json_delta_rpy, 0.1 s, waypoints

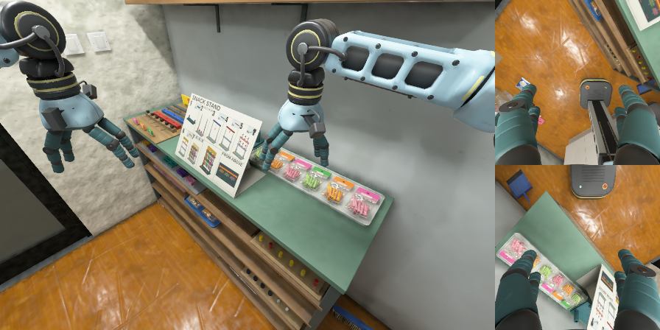R 491 -156 306, 0 0 -100, 0 100 0, 112, tips 19 -66 131, 19 66 131, -19 66 131, -19 -66 131. L 507 256 328, 0 0 -100, 0 -100 0, 112, tips 19 66 131, 19 -66 131, -19 -66 131, -19 66 131. Base. Head -7 38. Camera 138 -12 575, 78 -9 -62, -11 -99 0

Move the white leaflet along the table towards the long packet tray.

{"right": {"position": {"x": 1.5, "y": 1.4, "z": 0.3}, "rotation": {"roll": -0.1, "pitch": 0.0, "yaw": 0.0}}, "left": {"position": {"x": 1.3, "y": 1.2, "z": -0.7}, "rotation": {"roll": -0.1, "pitch": 0.0, "yaw": 0.0}}, "base": {"forward": 12.6, "left": 23.3, "turn_left": -1.6}}
